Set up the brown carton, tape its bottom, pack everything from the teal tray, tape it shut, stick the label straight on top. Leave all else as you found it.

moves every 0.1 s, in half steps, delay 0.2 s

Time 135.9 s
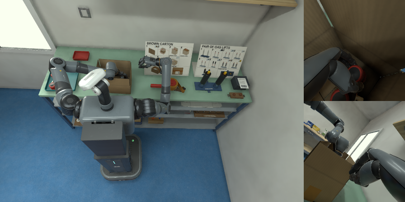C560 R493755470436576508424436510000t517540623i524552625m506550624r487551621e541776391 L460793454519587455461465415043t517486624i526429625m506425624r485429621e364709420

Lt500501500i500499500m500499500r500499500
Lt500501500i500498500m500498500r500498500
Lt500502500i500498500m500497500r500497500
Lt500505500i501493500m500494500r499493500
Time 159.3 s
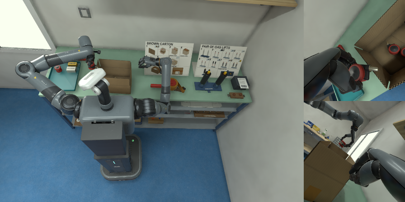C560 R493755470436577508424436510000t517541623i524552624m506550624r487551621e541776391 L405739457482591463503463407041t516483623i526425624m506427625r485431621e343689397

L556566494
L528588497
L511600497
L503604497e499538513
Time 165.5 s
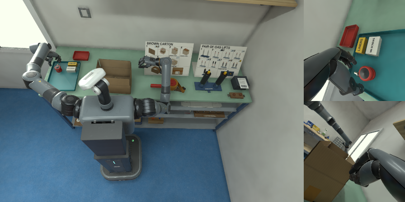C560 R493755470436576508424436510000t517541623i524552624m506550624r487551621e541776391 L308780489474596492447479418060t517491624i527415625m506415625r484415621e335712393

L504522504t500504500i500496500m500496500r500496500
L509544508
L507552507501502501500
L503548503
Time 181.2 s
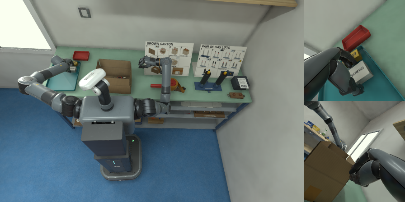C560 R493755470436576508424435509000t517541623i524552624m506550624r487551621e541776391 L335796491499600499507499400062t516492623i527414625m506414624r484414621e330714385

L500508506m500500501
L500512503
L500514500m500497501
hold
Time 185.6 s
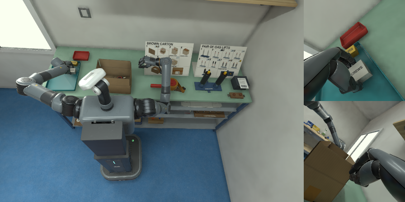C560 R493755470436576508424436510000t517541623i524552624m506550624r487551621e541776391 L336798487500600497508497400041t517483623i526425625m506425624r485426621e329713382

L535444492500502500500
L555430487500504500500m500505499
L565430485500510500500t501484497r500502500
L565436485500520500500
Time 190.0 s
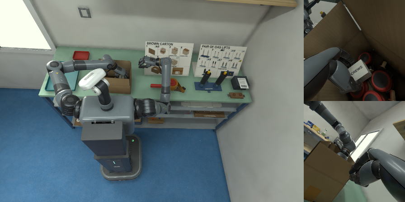C560 R493755470436576508424436510000t517541623i524552624m506550624r487551621e541776391 L453786462496600500400496504040t516482623i526426625m506425624r485426621e359715418

Lt501500500i500500501m500501500r500501500
Lt500501500i500499500m500499500r500499500
Lt500501500i500498500m500498500r500498500
Lt500501500i500498499m500497500r500497500
Lt500502500i500497500m500497500r500497500
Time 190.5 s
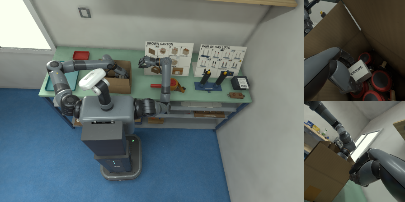C560 R493755470436576508424436510000t517541623i524552624m506550624r487551621e541776391 L453786462496600500400496504043t516484623i526424625m506425624r485425621e359715418

Lt500506500i501494500m500494500r499494500
Lt500505500
Lt500503500r500496500
Li500499500r500498500
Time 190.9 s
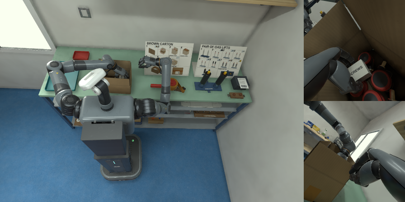C560 R493755470436576508424436510000t517541623i524552624m506550624r487551621e541776391 L453786462496600500400496504051t516488623i527420625m506420624r484420621e359715418

L500484500t501500500
L500460500
L500432500
L501408499
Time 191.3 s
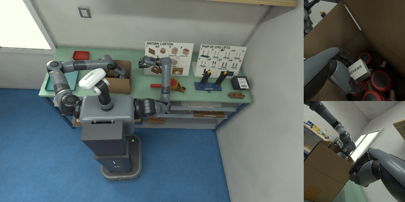C560 R493755470436576508424436510000t517541623i524552624m506550624r487551621e541776391 L453784462496600500400496504055t517489623i527418625m506417624r484418621e359713418

L497398500e493454490
L496396501e497452492
L482408507
L459426516
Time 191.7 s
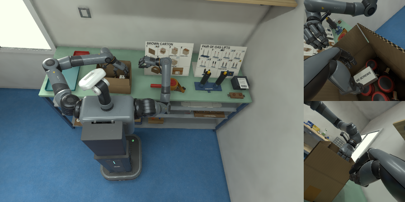C560 R493755470436576508424436510000t517541623i524552624m506550624r487551621e541776391 L452763462497600501400497504055t517489623i527418625m506417624r484417621e357704416

L435444526
L417462534
L406476537e471496475
L404486538e474496475
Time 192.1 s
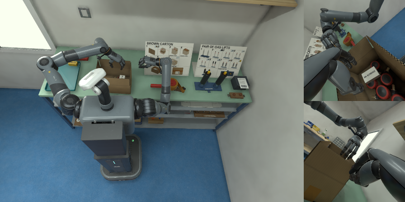C560 R493755470436576508424435510000t517541623i524552624m506550624r487551621e541776391 L439747467497600501400497504055t517489623i527418625m506417624r484417621e352701411

L407494538499496501500
L413498535499488501500
L423500531501480501500
L431500525503470500500
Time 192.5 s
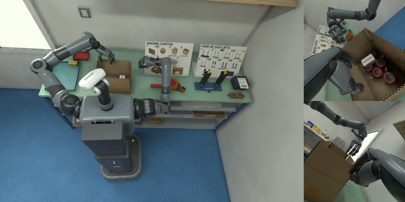C560 R493755470436576508424436510000t517541623i524552624m506550624r487551621e541776391 L418745475497600500400497500055t517489623i527418625m506417624r484417621e346701406

L438500523501466499500
L441500523501464499500e478490471
L439502525503464500500
L441504523503464500500
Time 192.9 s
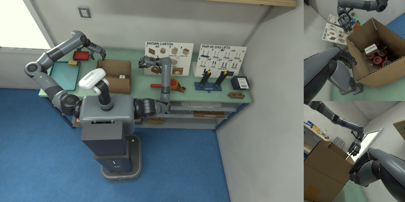C560 R493755470436576508424436510000t517541623i524552624m506550624r487551621e541776391 L405746480497600500402498479055t517489623i527418625m506417624r484417621e340701399

L439514522501464499500
L439524522501464499500
L439532522501464499500
L441538523501464499500
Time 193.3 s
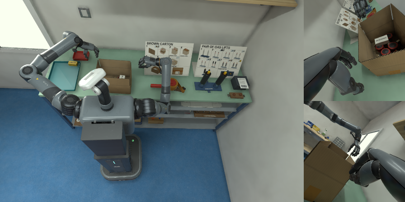C560 R493755470436576508424436510000t517541623i524552624m506550624r487551621e541776391 L392747485498600501412499452055t517489623i527418625m506417624r484417621e336701393

L439538525503464500500e491500486
L439538525503464500500
L439538522503464500500
L439540522501464499500
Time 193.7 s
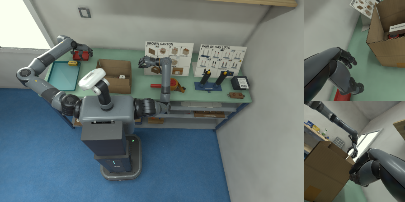C560 R493755470436576508424436510000t517541623i524552624m506550624r487551621e541776391 L378756490499600501429500430055t517489623i527418625m506417624r484417621e334702390

L438538523503464500500
L441540523503464500500
L441540523503464500500
L441538523503464500500
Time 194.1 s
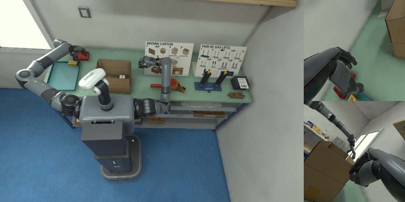C560 R493755470436576508424436510000t517541623i524552624m506550624r487551621e541776391 L364764495499600502451501413055t517489623i527418625m506417624r484417621e333704388

L441538523501464499500
L441540523501464499500
L439540525501464501500e507508515
L439538525503464500500e507512515
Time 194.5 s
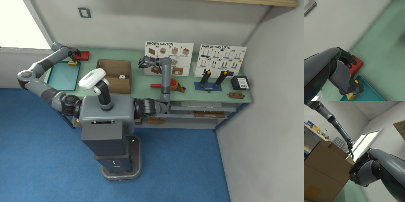C560 R493755470436576508424436510000t517541623i524552624m506550624r487551621e541776391 L351773500500600502477502403055t517489623i527418625m506417624r484417621e333708390

L448532522503468500500e506518511
L456530516501474501500e506518511
L472518512501482501500e506508511
L487508504e503504506
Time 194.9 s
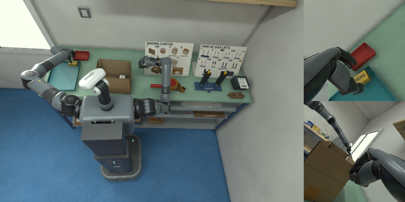C560 R493755470436576508424436510000t517541623i524552624m506550624r487551621e541776391 L337782506500600503505503400055t517489623i527418625m506417624r484417621e335711393

hold
hold
hold
L502524507500510500500
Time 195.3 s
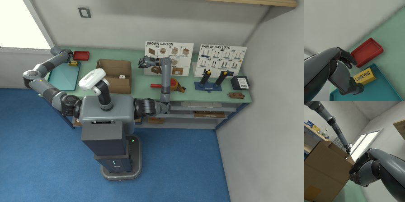C560 R493755470436576508424436510000t517541623i524552624m506550624r487551621e541776391 L335783506499600504508504400055t517489623i527418625m506417624r484417621e335711394

L502548513500518500500
L503554511500514500500
L500544506500508500500
L500528494
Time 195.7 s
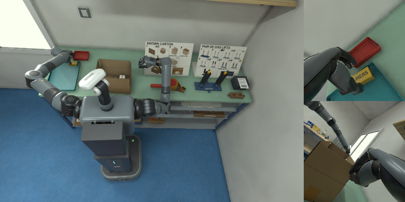C560 R493755470436576508424436510000t517541623i524552624m506550624r487551621e541776391 L336789508499600503500503400055t517489623i527418625m506417624r484417621e337716397

L500516483
L500506477
L497502475
L497504475497500500500
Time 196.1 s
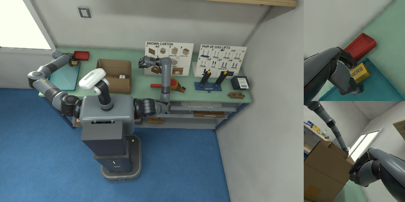C560 R493755470436576508424436510000t517541623i524552624m506550624r487551621e541776391 L336795506499600504497504400055t517489623i527418625m506417624r484417621e336717396

L495510476493500499500
L493514482490500499500m500502500
L491520486489500500500
L493522490490500502500i500502500
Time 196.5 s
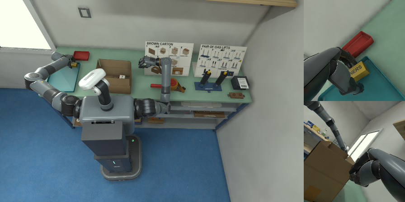C560 R493755470436576508424436510000t517541623i524552624m506550624r487551621e541776391 L335795502500600502497502400057t517489623i527416625m506415624r484417621e335716393

Lm500504501
L494522492i500503500m500505501
hold
L493520490i500503500m500505501
L496512493494498500500i500503500m500506500
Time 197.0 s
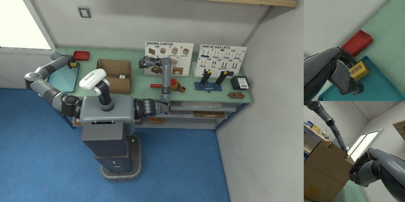C560 R493755470436576508424435510000t517541623i524552624m506550624r487551621e541776391 L335795501499600500497500400057t517489623i527416625m506415624r484417621e335716394

R496500501 L499504499497500500500i500503500
L499498507497502500500i500503500m500505500
L497496511494502500500
L496500510494502500500e513498521
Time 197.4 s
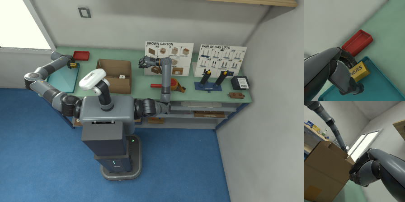C560 R493755470436576508424436510000t517541623i524552624m506550624r487551621e541776391 L334795501499600499496499400053t517489623i527419625m506419625r484417621e335716394

L497508506497502500500i500499500m500498500
L497512500i500498500m500497500
R501500499 L500516494i500497500m500497500
L501516490m500498500
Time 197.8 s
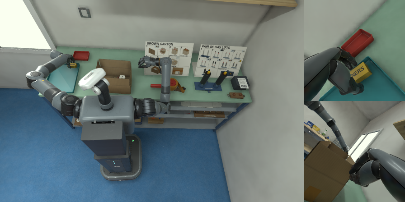C560 R493755470436576508424436509000t517541623i524552624m506550624r487551621e541776391 L334796503499600497495497400054t517489623i527418624m506419625r484417621e336716396

R500500500 L498512487
L498504490
hold
Li500502500
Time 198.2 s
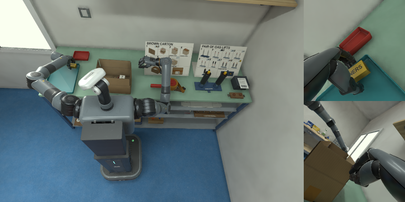C560 R493755470436576508424436510000t517541623i524552624m506550624r487551621e541776390 L334799501499600497495497400056t517489623i527416624m506418625r484417621e336717395

hold
Lt500497500i500501500m500503500r500503500
Lt500495500m500505500r500505500
Lt500495500m500505500
Lt500495500m500499500r500505500
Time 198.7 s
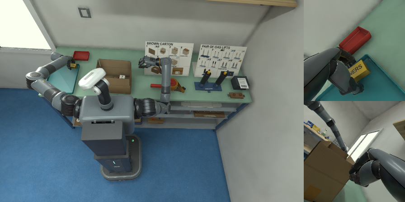C560 R493755470436576508424436510000t517541623i524552624m506550624r487551621e541776390 L334799501499600497495497400051t517486623i527417625m506420625r485421621e336716395

Lt500496500r500505500
Lt500496500m500498500r500505500
Lt500497500r500499500
Lt500497500r500499500
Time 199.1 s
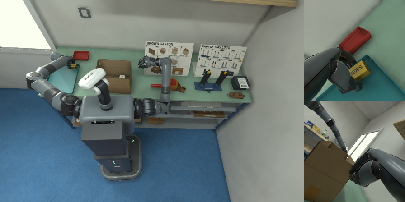C560 R493755470436576508424436510000t517541623i524552624m506550624r487551621e541776390 L334799501499600497495497400048t517482623i527417625m506419625r485424621e336716395

Lt500497500
Lt500497500
Lt500497500
Lt500497500
hold
Lt500497500
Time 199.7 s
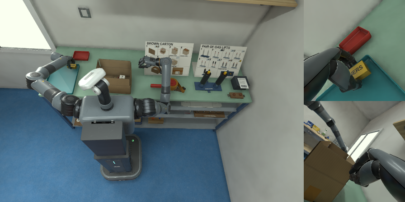C560 R493755470436576508424436510000t517541623i524552624m506550624r487551621e541776390 L334799501499600497495497400043t517477623i527417625m506419625r485424621e336716395

hold
Lt499498500
Lt499498500
Lt500498500
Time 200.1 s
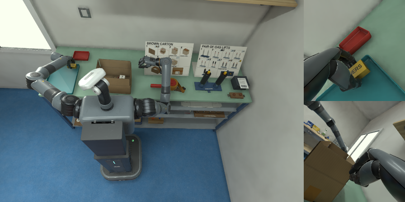C560 R493755470436576508424436510000t517541623i524552624m506550624r487551621e541776390 L334799501499600497495497400041t517475623i527417625m506419625r485424621e336716395

Lt500497500
Lt500500499i500502500m500501499
Lt500495498i500505500m500503499r500501500
Lt501489497i499508500m500504499r500502500
Lt501487497i499508500m500504500
